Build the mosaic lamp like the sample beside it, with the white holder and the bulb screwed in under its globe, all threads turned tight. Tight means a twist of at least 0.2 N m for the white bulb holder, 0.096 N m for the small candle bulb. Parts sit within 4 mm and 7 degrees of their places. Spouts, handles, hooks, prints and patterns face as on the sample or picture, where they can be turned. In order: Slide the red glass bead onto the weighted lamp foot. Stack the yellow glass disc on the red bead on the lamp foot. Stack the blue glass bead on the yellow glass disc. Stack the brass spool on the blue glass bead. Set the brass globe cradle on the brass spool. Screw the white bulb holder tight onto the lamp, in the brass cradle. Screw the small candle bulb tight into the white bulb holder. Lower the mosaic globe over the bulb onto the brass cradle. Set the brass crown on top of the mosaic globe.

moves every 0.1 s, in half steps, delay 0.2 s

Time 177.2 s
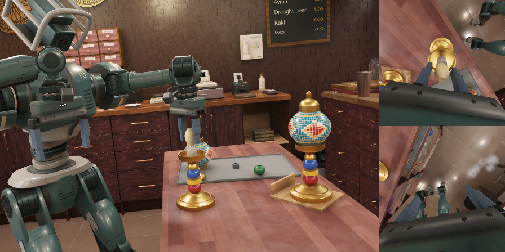C510 R421546450500600500436500423110e353505424 L496556500500600500425500566046e498509575

L500498500500384498500
L500500500500384498500
L500500500500386498500
L500500500500384500500
L500500500500386500500
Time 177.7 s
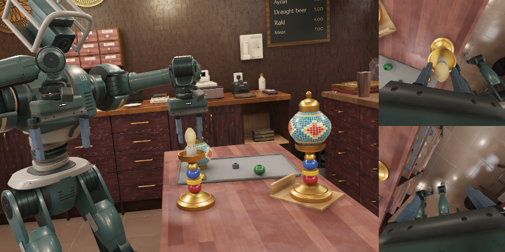C510 R421545450500600500436500423110e353506424 L496556500500600500404500470046e497508575

L500500500500384498500
L500500500500386498500
L500500500500386498500
L500502500500384498500e500492500
L500502500500384498500
